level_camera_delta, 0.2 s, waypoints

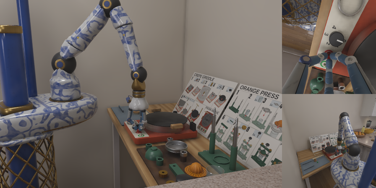R -10 400 1065, 0 100 -1, 99 1 10, 7, tips 0 -12 146, 10 6 146, -10 6 146. Base. Camera 462, 0 22 98, 100 0 0

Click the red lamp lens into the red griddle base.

R500487501500500500503t500499500i502501500m499500500
